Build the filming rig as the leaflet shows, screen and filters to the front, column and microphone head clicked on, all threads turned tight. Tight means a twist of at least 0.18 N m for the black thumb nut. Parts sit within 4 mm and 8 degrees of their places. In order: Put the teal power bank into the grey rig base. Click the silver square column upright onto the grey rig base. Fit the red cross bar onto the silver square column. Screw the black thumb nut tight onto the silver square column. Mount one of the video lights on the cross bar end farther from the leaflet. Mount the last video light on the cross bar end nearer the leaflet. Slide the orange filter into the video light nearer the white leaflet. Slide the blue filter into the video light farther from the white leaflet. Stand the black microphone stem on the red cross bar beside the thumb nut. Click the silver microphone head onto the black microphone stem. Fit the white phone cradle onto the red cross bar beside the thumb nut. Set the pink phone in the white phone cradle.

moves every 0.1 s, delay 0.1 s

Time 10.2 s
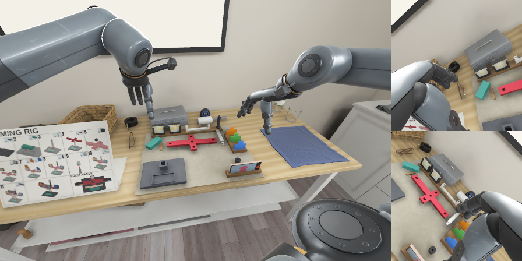C537 R549565353500600500455500589096t517487622i529606624m506607625r482607621e604512255 L458557362500600501545500411096t517513622i529394623m506393625r482393621e412525272 E473537

hold
R500498500 L500498500
R500493500e500493500 L500493500e500493500
R500487500e500486500 L500487500e500486500
R500481499e500481500 L500481499e500481500
R500477499e500480499 L500476499e500479500
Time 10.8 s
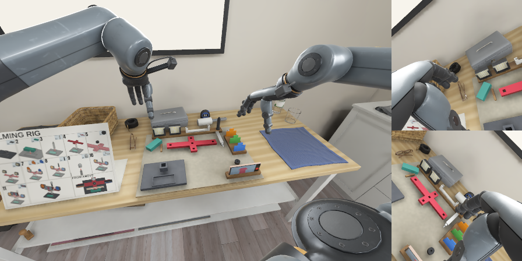C537 R549565353500600500455500589096t517487622i529606624m506607625r482607621e604513255 L458557362500600500545500411096t517513622i529394623m506393625r482393621e412525272 E473537

R500475500e500479499 L500475500e501478500
R500477500e500479500 L500477500e501478500
R500479500e500479500 L500479500e500479500
R500480500e500479500 L500480500e500480500
R500480500e500480500 L500480500e500480500
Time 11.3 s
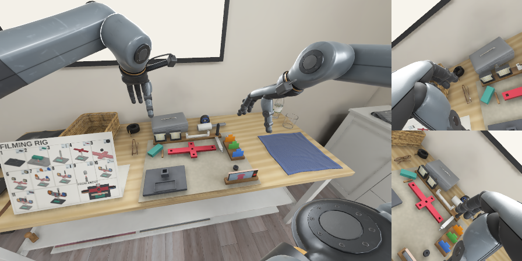C537 R549563353500600500455500589096t517487622i529606624m506607625r482607621e604513255 L458555362500600501545500411096t517513622i529394623m506393625r482393621e412525272 E473537

R500480500e500480500 L500480499e500480500
R500480500e500480500 L500480499e500480500
R500480499e500480500 L500481500e500481500
R500480499e500480500 L500480500e500480500
R499480500e500480500 L500479500e500479500
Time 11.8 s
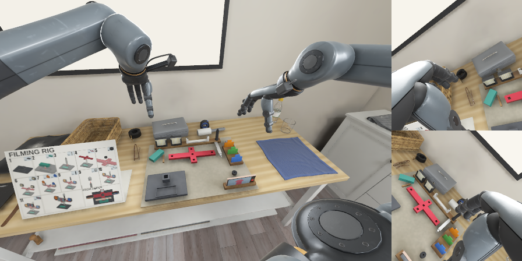C537 R549563352500600500455500589096t517487622i529606624m506607625r482607621e604513255 L458556362500600500545500411096t517513622i529394623m506393625r482393621e412525272 E473537

R499480500e500480501 L499480500e500480500
R500481500e500480500 L499482500e499481500
R500485500e500480500 L500485500e499482500
R500491500e500485500 L500491500e499487500
hold
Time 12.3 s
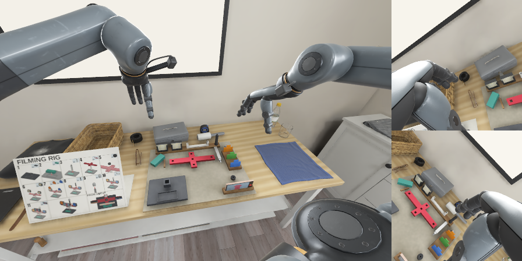C537 R549565353500600500455500589096t517487622i529606624m506607625r482607621e604513255 L458557362500600501545500411096t517513622i529394623m506393625r482393621e412525272 E473537

hold
L500499500
hold
hold
B502500498
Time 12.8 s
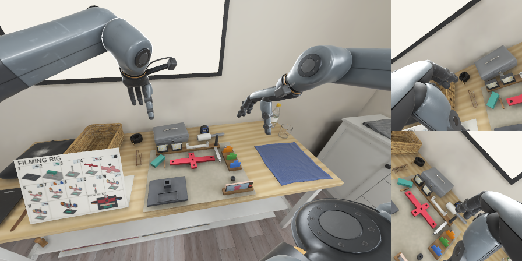C537 R549565353500600500455500589096t517487622i529606623m506607625r482607621e604512255 L458557362500600500545500411096t517513622i529394623m506393625r482393621e412524272 E473537

B510500487
B523499470
R500501503 L500502504 B535498452
R501503506 B544498442
L502503506 B548497440
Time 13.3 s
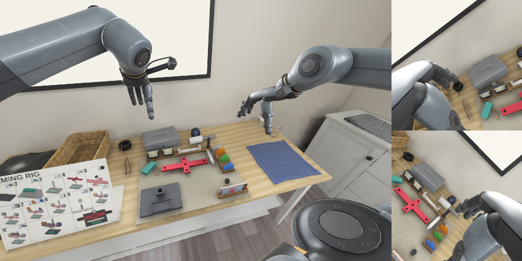C536 R550565353500600501455499589096t517487622i529606624m506607625r482607621e605512256 L458557363500600501545501411096t517513622i529394623m506393625r482393621e412525269 E473537

B546498442
B539498450
B528499464
R501497495 L500497495 B515499481
L499497495
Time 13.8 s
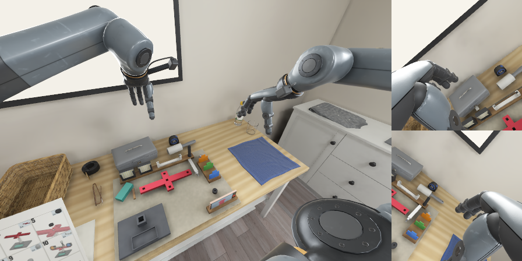C537 R550565352500600500455500589096t517487622i529606623m506607625r482607621e604512253 L458558362500600500545500411096t517513622i529394623m506393625r482393621e412524270 E473537

R498497496
R498498497
hold
hold
L500501502
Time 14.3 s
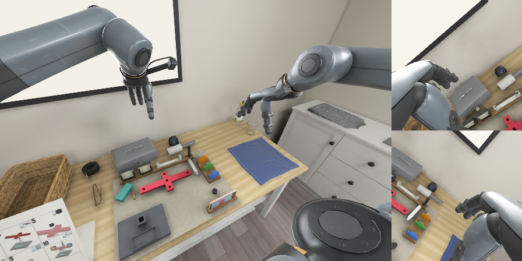C537 R549565353500600500455500589096t517487622i529606623m506607625r482607621e604512255 L458557362500600501545501411096t517513622i529394623m506393625r482393621e412524273 E473537

hold
hold
hold
hold
E508510
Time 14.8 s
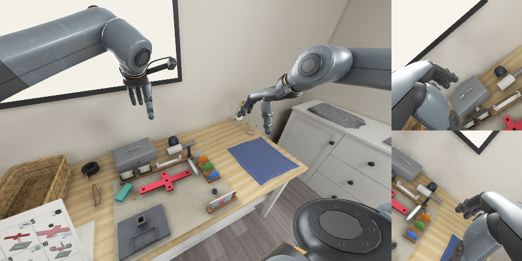C537 R549565353500600500455500589096t517487622i529606623m506607625r482607621e604512255 L458557362500600501545500411096t517513622i529394623m506393625r482393621e412524273 E473537

E527534
E548561
E561577
E556571
E536547
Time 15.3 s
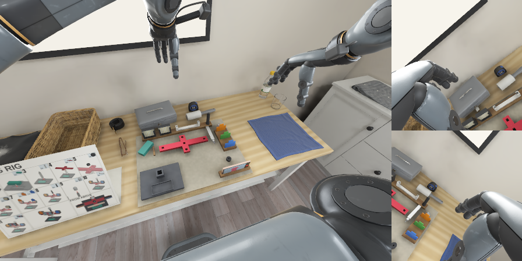C551 R573560343500600500474500597096t517487622i529606623m506607625r482607621e607507237 L485552371500600500526500404096t517513622i529394623m506393625r482393621e422520292 E485551

hold
hold
hold
hold
hold
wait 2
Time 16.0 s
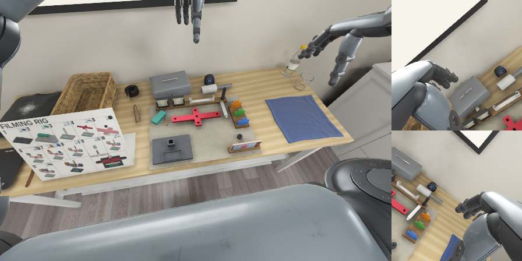C558 R583558338500600500483500598096t517487622i529606623m506607625r482607621e607505229 L498550374500600500517500402096t517513622i529394623m506393625r482393621e428518301 E490558

R499500500500499500500
R495499501501498501500
R490497502502496502500e501500501
R486496503502494503500e500499502
R482494504503492505500e501500503
R479492504504490506500e502501504
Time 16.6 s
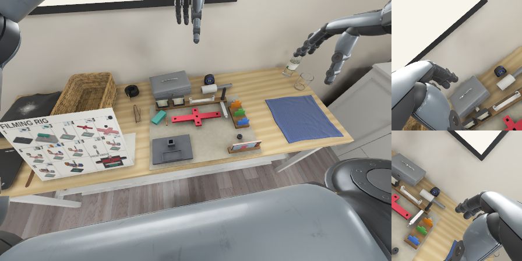C558 R579557339497600502477497597096t517487622i529606623m506607625r482607621e607505230 L498550374500600500517500402096t517513622i529394623m506393625r482393621e428518301 E490558

R476490506506489507500e503501504
R474489507507488507500e503501505
R473486507508488508500e503501506
R473484509510489509500e504502506
R474482510511489509500e504502507
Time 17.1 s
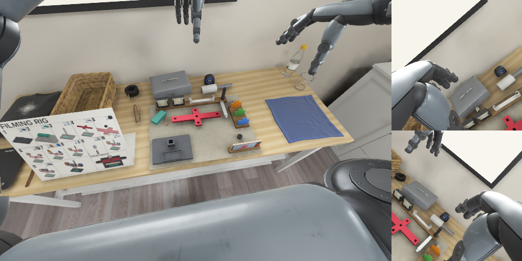C558 R565551343483598511458482589096t517487622i529606623m506607625r482607621e609505233 L498550374500600500517500402096t517513622i529394623m506393625r482393621e428518301 E490558

R476481511512490509500e504503508
R478481513513492510500e504503508
R482481515513495509500e505503509
R487483517512497508500e505503510
R492486519512499508500e505504510
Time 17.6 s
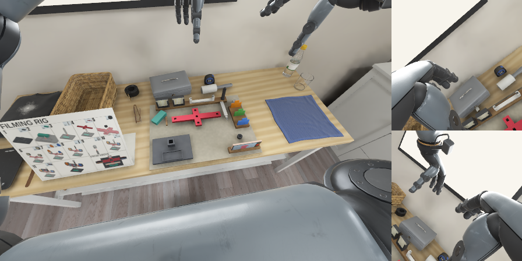C558 R551540350464589529449456574096t517487622i529606623m506607625r482607621e611507237 L498550374500600500517500402096t517513622i529394623m506393625r482393621e428518301 E490558

R496491520511502507500e504504510
R500497520508504504500e505504510
R503505519506505502500e505505511
R505512517504506501500e505505510
R507521515501507499500e504505510
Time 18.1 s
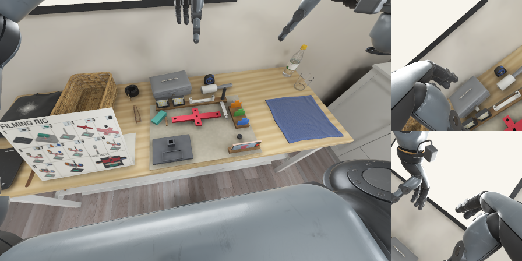C558 R549537362457579545457439566096t517487622i529606623m506607625r482607621e613508243 L498550374500600500517500402096t517513622i529394623m506393625r482393621e428518301 E490558

R508529512497506496500e504505510
R508537506494505492500e503504510
R509542501492504490500e503504509
R508547495490502488500e503504509
R508547489488498486500e503504508
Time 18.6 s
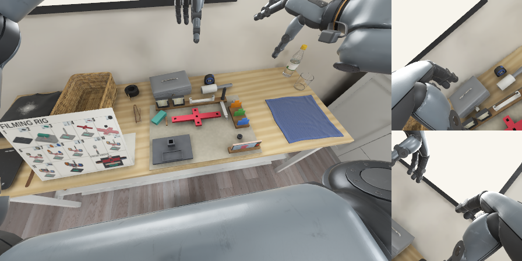C558 R554552367468584544459446573096t517487622i529606623m506607625r482607621e616511249 L498550374500600500517500402096t517513622i529394623m506393625r482393621e428517301 E490558

R510543486488495485500e502504507
R508538483489492485500e502505507
R508533483490490486500
R507528482491488488500
R505524481492486490500
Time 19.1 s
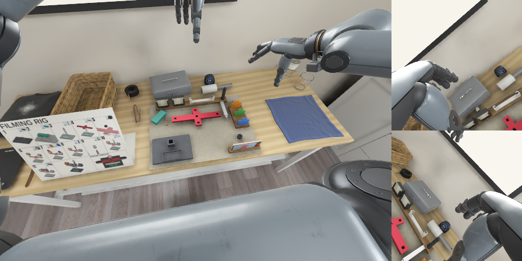C558 R560578359491597521440477577096t517487622i529606623m506607625r482607621e617513253 L498550374500600500517500402096t517513622i529394623m506393625r482393621e428517301 E490558

R502520481493485492500
R499516481493484494500
R497514481494484496500
R497511482495485497500
R496508484496486498500
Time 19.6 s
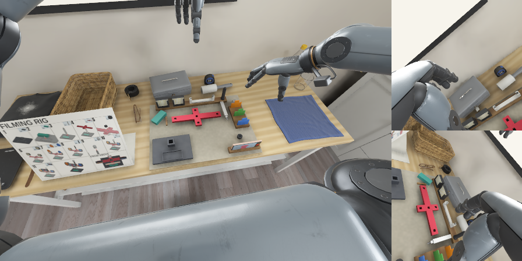C558 R561589347500600507419496558096t517487622i529606623m506607625r482607621e618516255 L498550374500600500517500402096t517513622i529394623m506393625r482393621e428517301 E490558

R495506485496488500500
R495505487497490501500
R496503490498491500500
R497502492498493500500
R498501495498495501500
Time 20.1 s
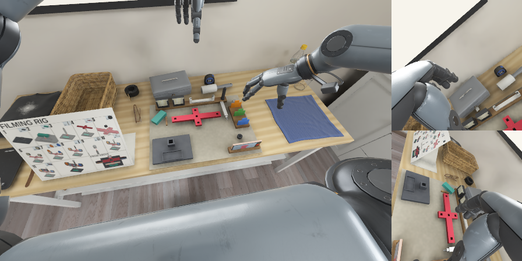C558 R559592340501600501408500539096t517487622i529606623m506607625r482607621e619517257 L498550374500600500517500402096t517513622i529394623m506393625r482393621e428517301 E490558

R499501498
hold
hold
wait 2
Lr500504501
Lr502523500
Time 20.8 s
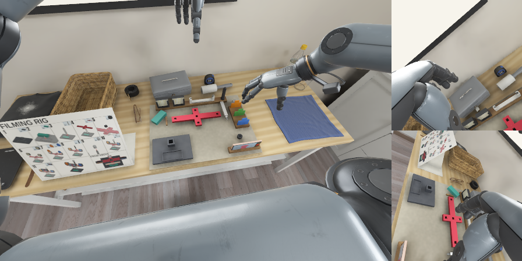C558 R558593338500600500406500535096t517487622i529606623m506607625r482607621e619518258 L498550374500600500517500402096t517513622i529394623m506393625r482393621e428517301 E490558

Lr505557482
Lr505560457
Lr503541450
hold
hold
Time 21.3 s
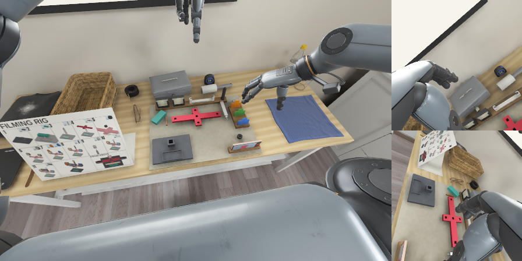C558 R558593338500600500406500535096t517487622i529606623m506607625r482607621e619518258 L498550374500600500517500402096t517513622i529394623m506393625r487460577e428517301 E490558

Lr500500494
Lr500499496
Rr500497501
Rr502477499
Rr505443481
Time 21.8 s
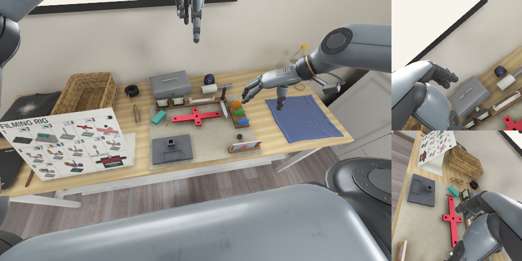C558 R558593338500600500406500535096t517487622i529606623m506607625r482606621e619518258 L498550374500600500517500402096t517513622i529394623m506393625r487460567e428517301 E490558

Rr505439456
Rr503459450
hold
hold
Rr500500495
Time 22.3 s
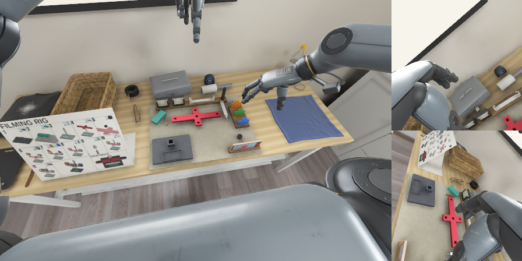C558 R558593338500600500406500535096t517487622i529606623m506607625r487539571e619518258 L498550374500600500517500402096t517513622i529394623m506393625r487459567e428517301 E490558

Rr500501496 L498503500500499500500t500496501i500503501m500504500
L493514501500497500500t500491502i499509501m500509500
L487526501500494500500t500489501i499511501m500512500
L482535502500492500500t500488501i499512500m500512500
L479541503500491500500t500488500i499511500m500512500
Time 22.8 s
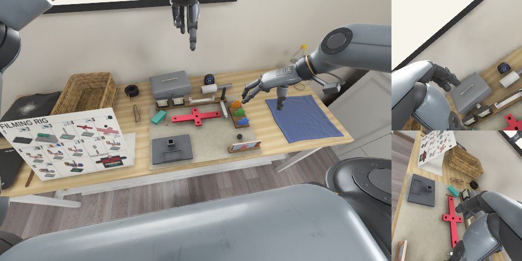C558 R558593338500600500406500535096t517487622i529606623m506607625r487540567e619518258 L494558374500600501524500403083t517503624i528404625m506403625r487459567e425520301 E490558

L478544503500490500500t500494501i500503500m500503500r500500499
L478544502500490500500t500499500i500501500m500501500
L479544502500490500500t500497500i500503500m500504500
L479545502500490500500t500484499i499508500m500509499r500500499
L478545502500490500500t500502500i500501500m500501500
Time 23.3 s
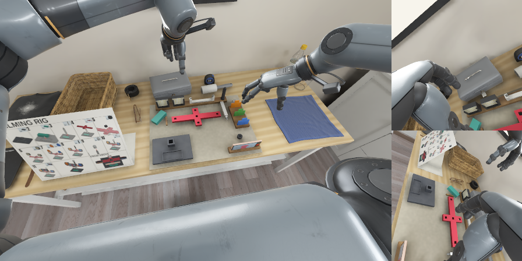C558 R558593338500600500406500535096t517487622i529606623m506607625r487540567e619518258 L482582376500600501542500409066t517494624i527412625m506412625r487459566e419528301 E490558

L478544502500490500500t500501500i500501500m500501500r500500501
L478544502500490500500i500499500
L478544503500490500500
L478545502500490500500
L479545502500490500500
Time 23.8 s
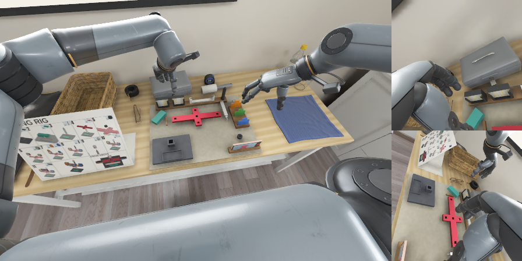C558 R558593338500600500406500535096t517487622i529606623m506607625r487540567e619518258 L471605377500600500557500418062t517493624i527414625m506414624r487459567e416538301 E490558

L479544503500490500500
L478544503500490500500
L478544502500490501500
L478544502501490501500
L478544502501490500500
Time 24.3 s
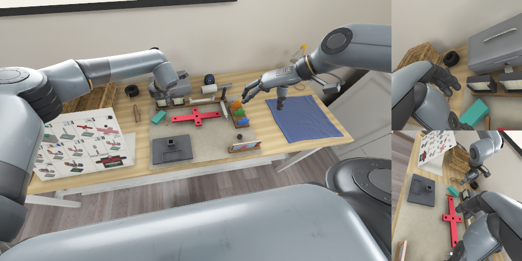C558 R558593338500600500406500535096t517487622i529606623m506607625r487540567e619518258 L459630378500600500572500430061t517493624i527415625m506414624r487459567e417550302 E490558

L479544502500491500500
L480542502500491500500
L483537502501492500500
L489530501501495500500
L494521500500497500500
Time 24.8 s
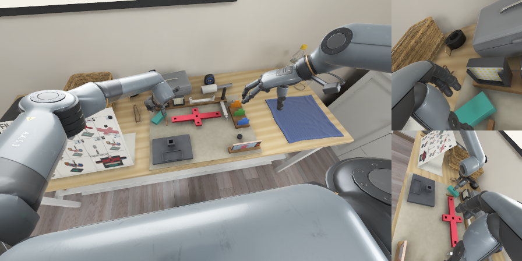C558 R558593338500600500406500535096t517487622i529606623m506607625r487540567e619518257 L447655380500600500583500445061t517493624i527415625m506415624r487459567e422563301 E490558

L498510500
hold
hold
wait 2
L499506501t500498500i500503500m500504500
L499512502t500496500i500504500m500505500
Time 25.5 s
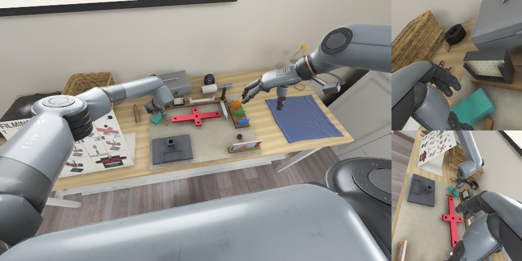C558 R558593338500600500406500535096t517487622i529606623m506607625r487540567e619518258 L446659380500600500584500446061t517493624i527415625m506415624r487459567e425567301 E490558

L500514501i500504500m500505500
L500512500t500497500i500505500m500505500
L500510500501500500500t500496500i500505500m500505500
L499506500i500505500m500505500
L500503500t500497500i500505500m500505500
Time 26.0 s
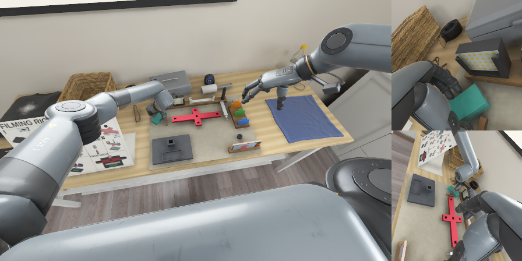C558 R558593338500600500406500535096t517487622i529606623m506607625r487540567e619518258 L446666380500600501584500446050t517488624i526421625m506422624r487459567e428571301 E490558

Lt500496500i500505500m500505500
Lt500496500i499506500m500505500
Lt500496500i499506500m500505500
Lt500495500i499506500m500499500
Lt500493499i500503499m500503499r500500499
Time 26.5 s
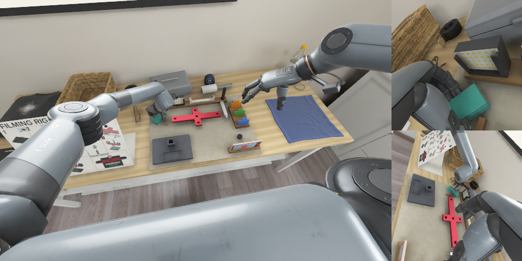C558 R558593338500600500406500535096t517487622i529606623m506607625r487540567e619518258 L446666381500600501584501446039t517483624i526428625m506428625r487459567e429571301 E490558

L500497499t501478495i499509497m500509497r500500497
L499494500t503465489i499517495m500516494
L499490500t504462487i498520494m500518493r500500497
L500487500t504462487i498522494m500520493r500500497
L500491500r500500497
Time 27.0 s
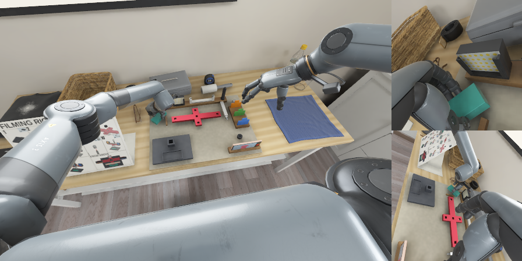C558 R558593338500600500406500535096t517487622i529606623m506607625r487540567e619518257 L446664380500600501584501446034t516480623i526429625m506429624r487459564e427570301 E490558

Lt505462486r500500497
L500499499r500500497
hold
Lm500519492r500499497
hold
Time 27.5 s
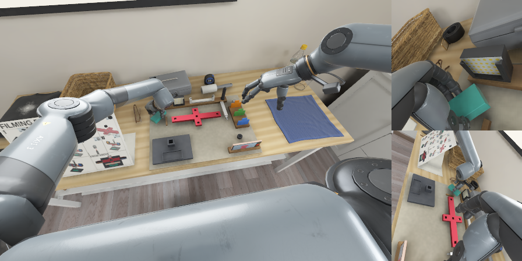C558 R558593338500600500406500535096t517487622i529606623m506607625r487540567e619518257 L446662380500600501584501446033t516480624i526430625m506430625r487459560e426568301 E490558

hold
L502492494500502500500t506462486r500499499
L506484486500505501500e480490497
L512484473500511501500
L516489461500516500500
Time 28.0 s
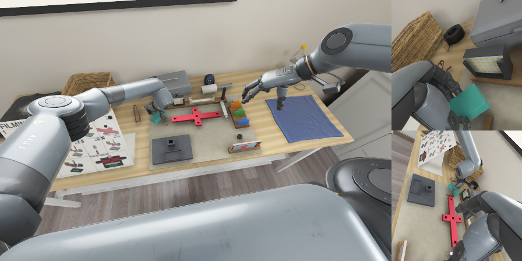C558 R558593338500600500406500535096t517487622i529606623m506607625r487540567e619518257 L447659377499600501582501443033t517480624i526430625m506430625r487458557e422566300 E490558

L518491455500517500500
L519491454499518501500
L520491454499518501500
L520491454500518500500
L520492454500518500500
